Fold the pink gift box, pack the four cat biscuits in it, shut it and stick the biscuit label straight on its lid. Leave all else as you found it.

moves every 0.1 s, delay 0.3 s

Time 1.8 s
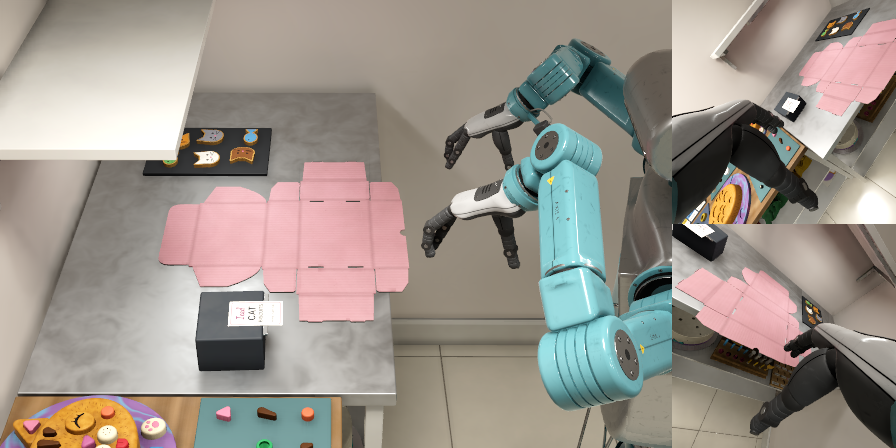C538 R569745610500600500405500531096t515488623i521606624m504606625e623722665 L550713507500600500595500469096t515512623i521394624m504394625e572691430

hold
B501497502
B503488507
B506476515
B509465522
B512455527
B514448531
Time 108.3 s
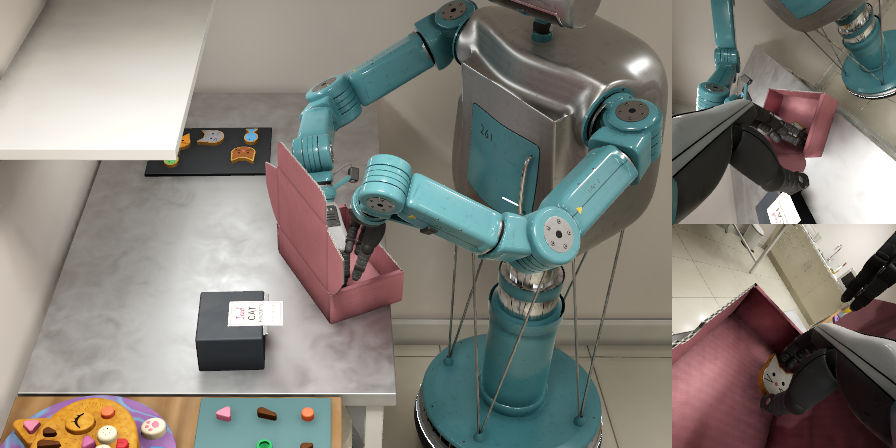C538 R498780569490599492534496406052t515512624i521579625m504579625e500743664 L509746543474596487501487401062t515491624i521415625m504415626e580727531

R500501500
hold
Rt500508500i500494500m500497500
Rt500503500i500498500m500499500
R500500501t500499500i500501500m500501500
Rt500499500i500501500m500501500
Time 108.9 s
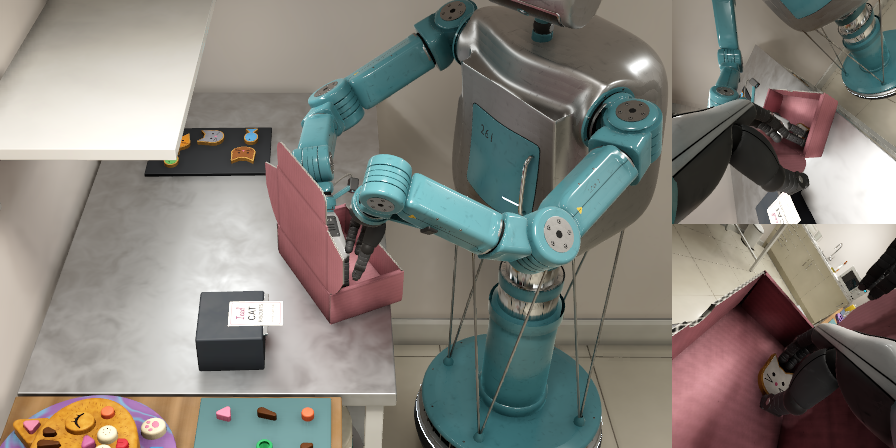C538 R498783569490599492534496406053t515511624i521579625m504579626e501744665 L509746543474596487501487401062t515491624i521415625m504415626e580727531

R499499501t500498500i500502500m500502500
R499498500t500498500i500502500m500503500
R500497500t500495500i500506500m500507500
R500495501t500493500i500509500m500509500
R500490502t500495500i500507500
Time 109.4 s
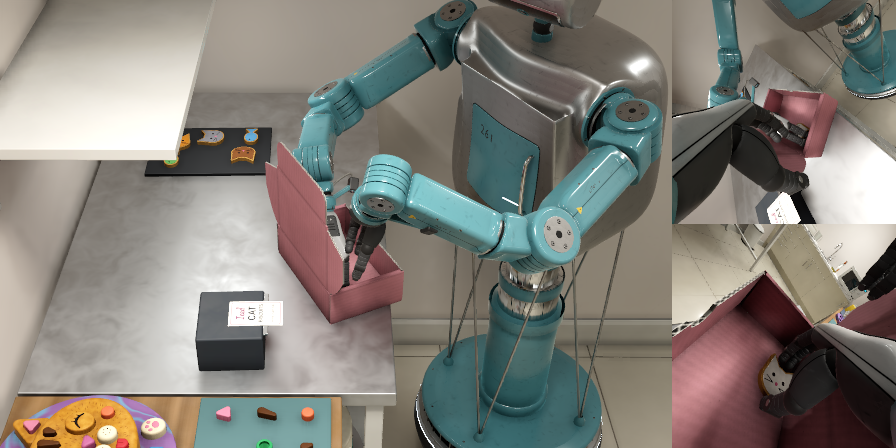C538 R498783570490599492534496406057t515509624i521581625m504581626e501744665 L509746543474596487501487401062t515491624i521415625m504415626e580727531

R504475504e493487504
R509459509
R507452520
R501455531500502499500
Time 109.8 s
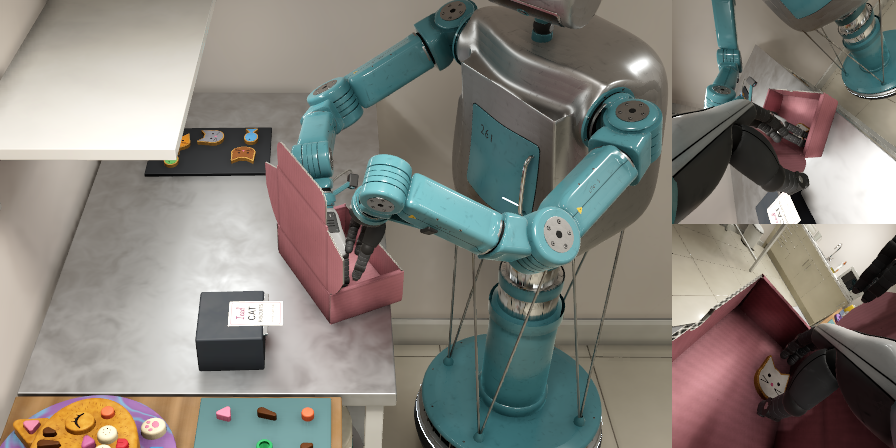C538 R498779570490599492534496406071t515503624i521589625m504590626e499742666 L509746543474596487501487401062t515491624i521415625m504415626e580727531

R491470544501504499500
R483486554501505499500
R478496559501505499500
R477499560501505499500
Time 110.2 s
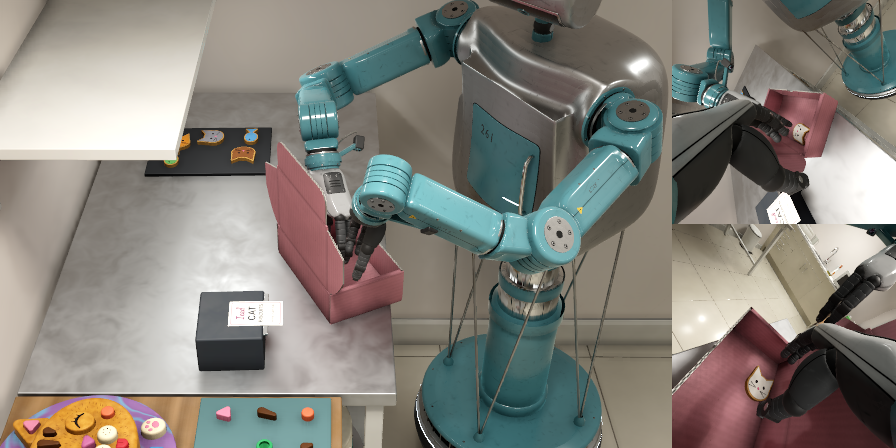C538 R500760580490599492532496405072t515503624i521590625m504590626e494735676 L509746543474596487501487401062t515491624i521415625m504415626e580727531

R476500559501505498500
R476500558501505498500
R472500556501506499500e510491552
R468501554501506499500e511489546
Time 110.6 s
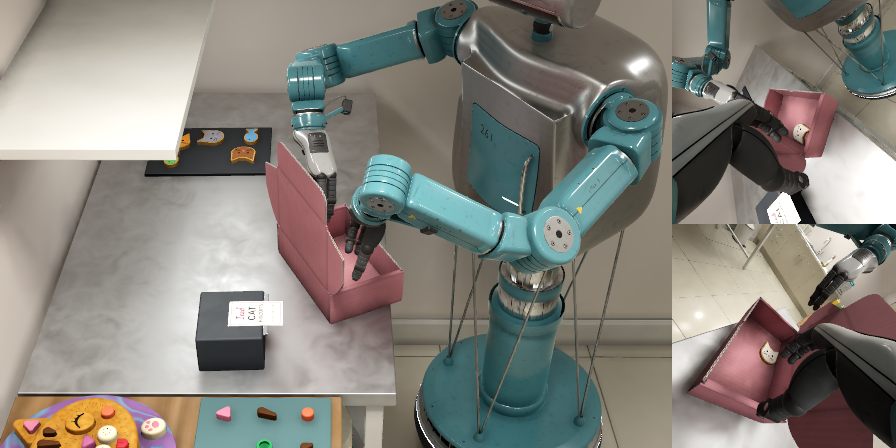C538 R489758608491599494523496403072t515503624i521590625m504590626e493736700 L509746543474596487501487401062t515491624i521415625m504415626e580727531

R462503549501505499500e511491536
R457506544501505499500
R453506542501506499500
R453507541501506499500
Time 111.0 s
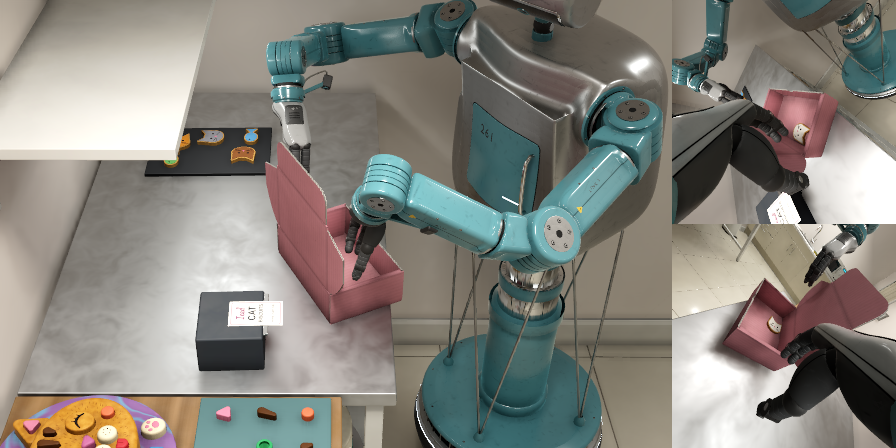C538 R475758631492600495515497401072t515503624i521590625m504590626e497732720 L509746543474596487501487401062t515491624i521415625m504415626e580727531

R453507541501505500500
R453506541501505500500
R454506541501506500500
R457506543501506500500
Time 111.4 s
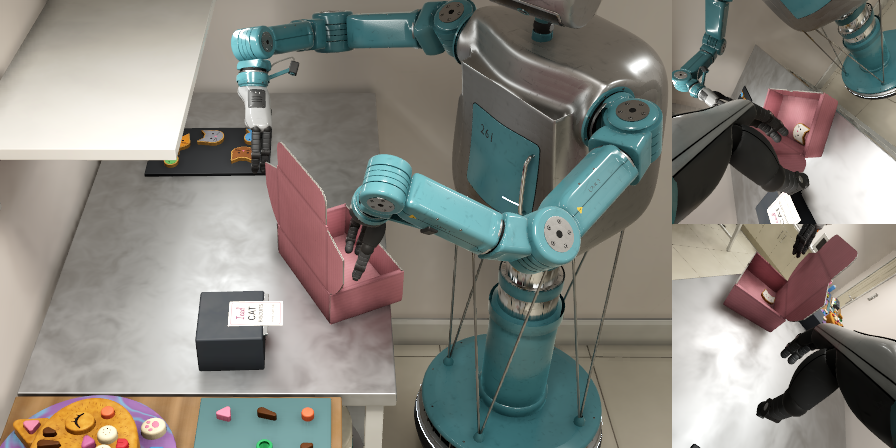C538 R457761647493600496508497400072t515503624i521590625m504590626e499730725 L509746543474596487501487401062t515491624i521415625m504415626e580727531

R464505549501506500500
R472504554501506500500
R483504559501507499500e505490514
R491505560501507499500
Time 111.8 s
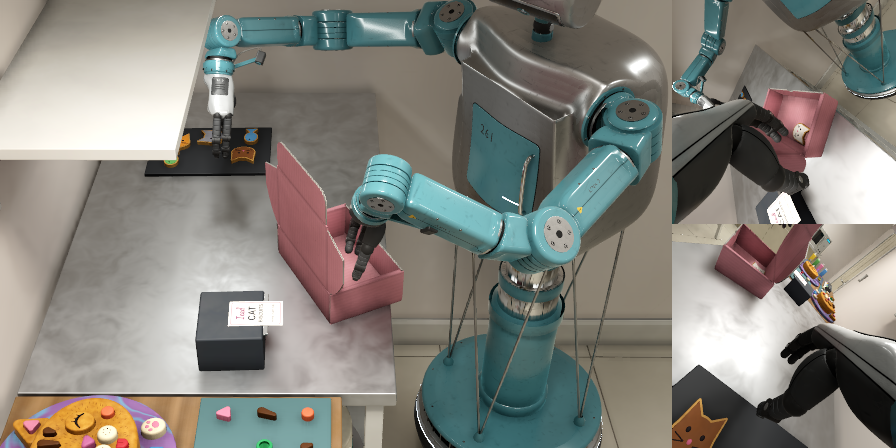C538 R438763665494600497500497400072t515503624i521590625m504590626e498729724 L509746543474596487501487401062t515491624i521415625m504415626e580727531

R496512554502506500500
R498521542501505500500
R499525524
R499523508501501500500
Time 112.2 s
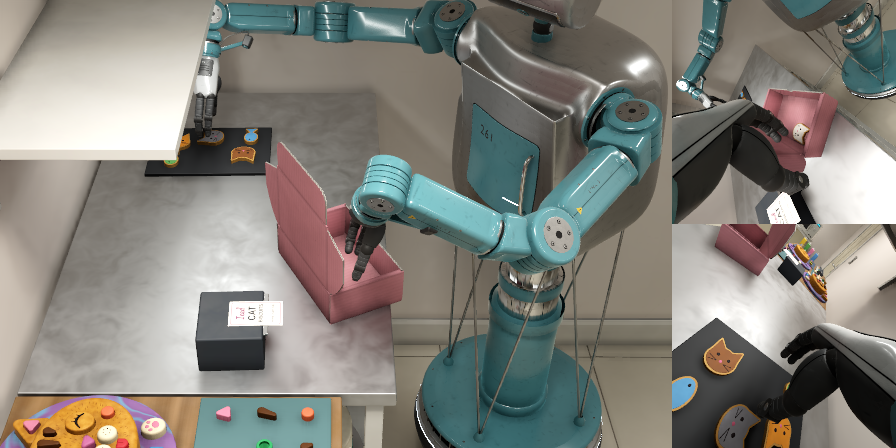C538 R431765691495600499490498400072t515503624i521590625m504590626e501726730 L509746543474596487501487401062t515491624i521415625m504415626e580727531

R500514500
R500505499
hold
hold
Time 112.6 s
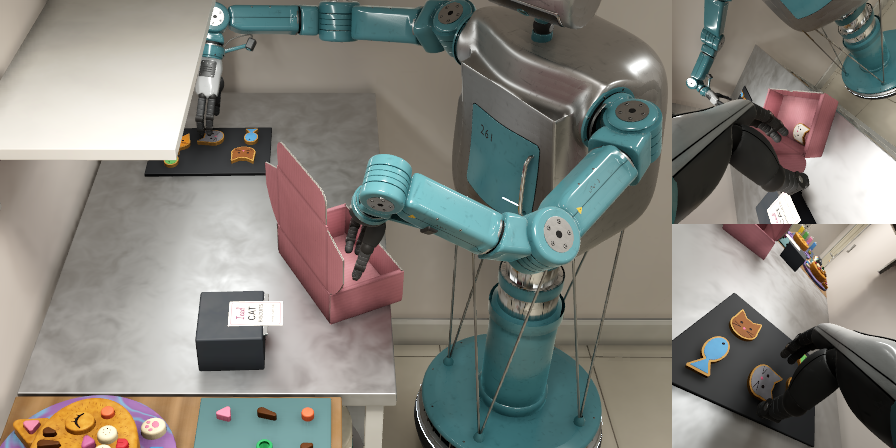C538 R431775699495600500487499401072t515503624i521590625m504590626e503729731 L509746543474596487501487401062t515491624i521415625m504415626e580727531

R499511499500498500500t500504500i500497500m500497500
R497521498500496500500t500506500i500494500m500495500
R497519498
R499510499t500505500i500494500m500495500
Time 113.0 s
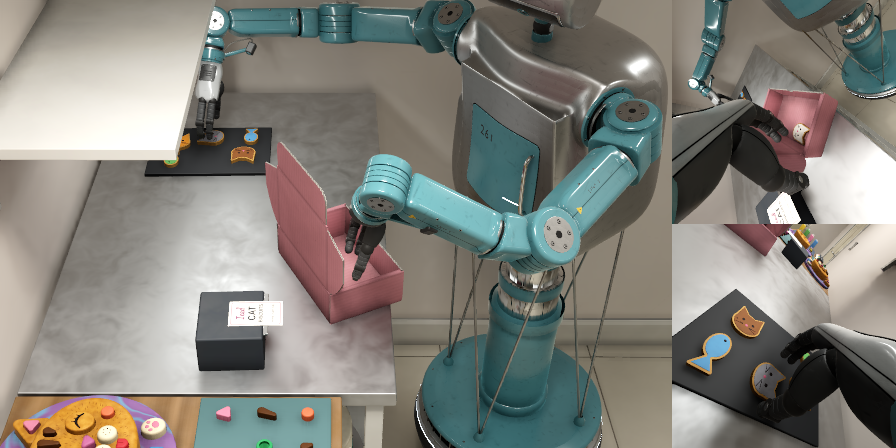C538 R430779699495600500489499401069t515505624i521588625m504589626e502729731 L509746543474596487501487401062t515491624i521415625m504415626e580727531

Rt500505500i500495500m500495500
Ri500495500m500495499
Rt501505500i500495500m500495499
Ri500495500m500495500
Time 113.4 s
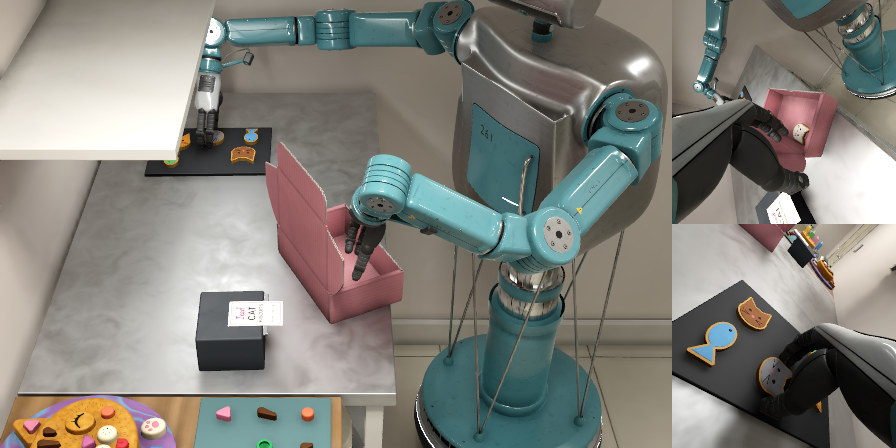C538 R430782699494600500490500400059t515509624i521582625m504583626e501731728 L510746543474596487501487401062t515491624i521415625m504415626e580727531

Rt500505500i500495500m500495500
Rt500505500i500495500m500496500
Rt500500501i500495500m499500500
Rt500504500i500499500m500499500
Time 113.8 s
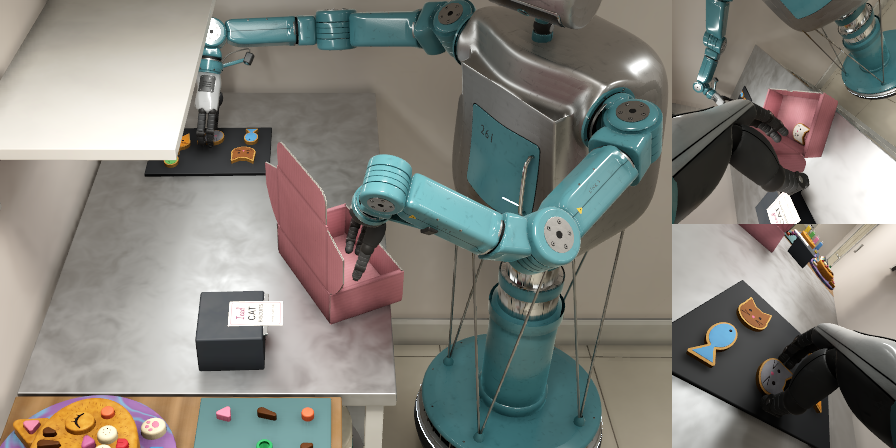C538 R430782699494600500490499400051t515512624i521579625m504578625e501731728 L509746543474596487501487401062t515491624i521415625m504415626e580727531

Rt501508500i500497500m500498500
R500502501t501513498i500495499m500497499
R500498501t501512499i500494499
R500493500t501512499i500492499m500495499
R500485500
R500481500
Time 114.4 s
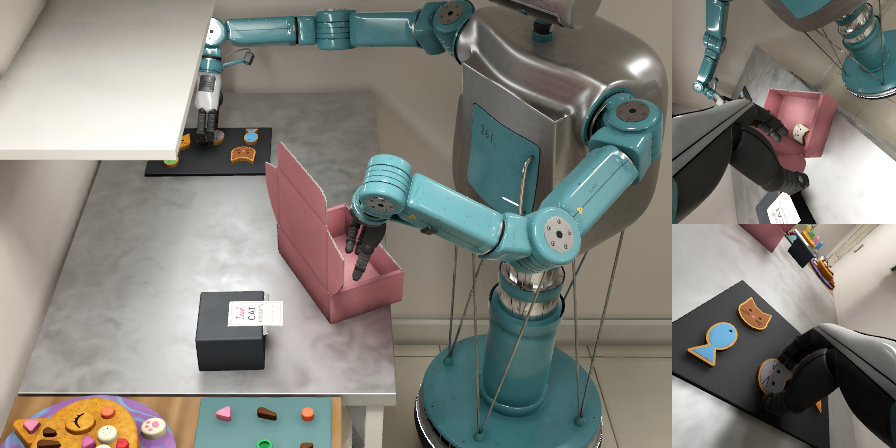C538 R430782699495600500490500400049t515514624i521578625m504577625e501731728 L509746543474596487501487401062t515491624i521415625m504415626e580727531

R500487500
hold
hold
hold
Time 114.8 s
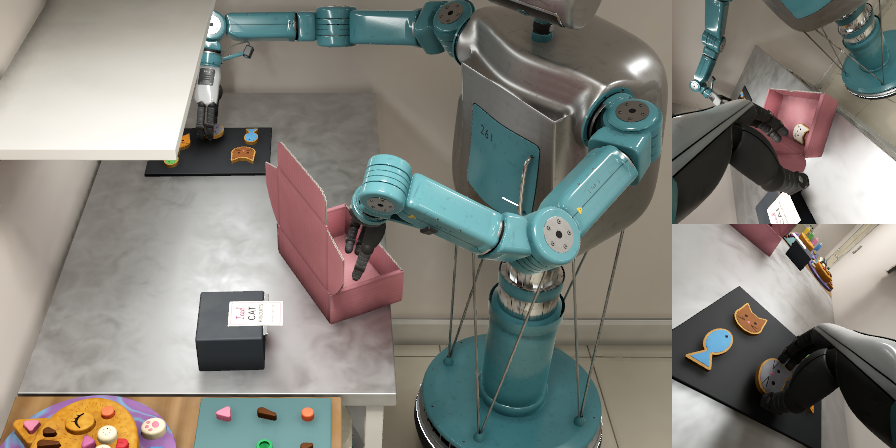C538 R430775699494600500490500400049t515513624i521577625m504576625e501729729 L509746543474596487501487401062t515491624i521415625m504415626e580727531

R500479496
R501462489500499500500
R502467469500497500500
R504485449500495499500
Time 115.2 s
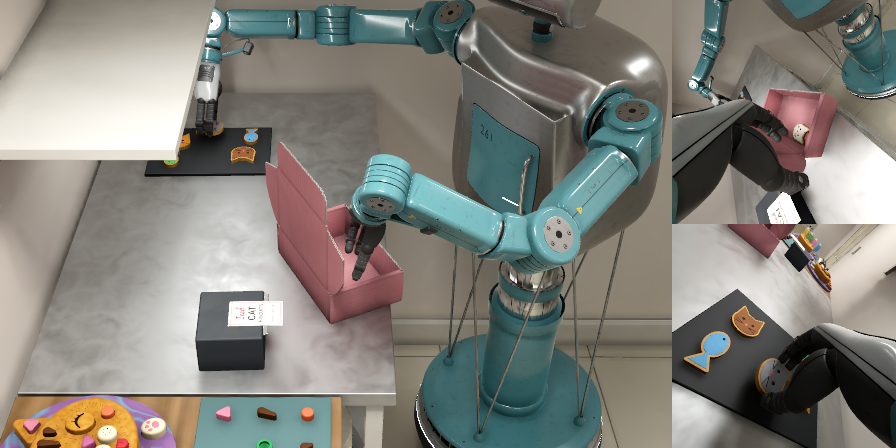C538 R430772698495600500490500400049t515513624i521577625m504576625e501728729 L509746543474596487501487401062t515491624i521415625m504415626e580727531

R508496440499493499500e492503483
R513499440499493500500e494504486
R523497444499494500500e498506493
R533496449499494499500e501507499
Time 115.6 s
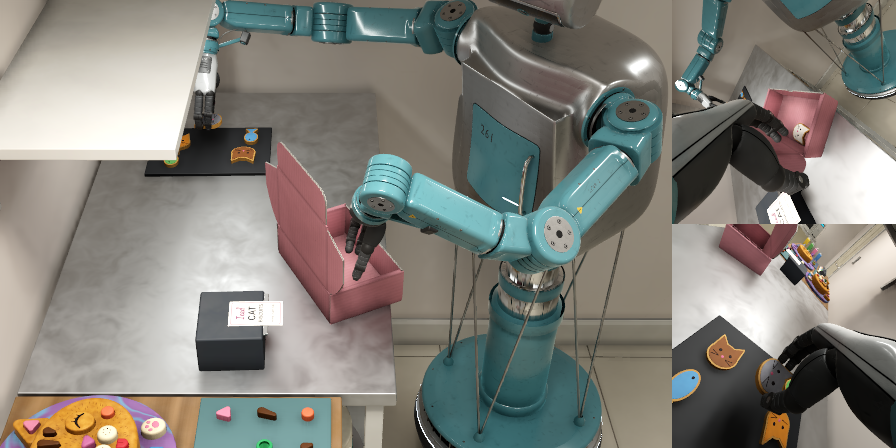C538 R432764680495600500497499400049t515513624i521577625m504576625e498727724 L509746542474596487501487401062t515491624i521415625m504415626e580727531

R540495454499494499500e503506504
R544494458499494500500
R547493460499495500500
R548492461499495499500
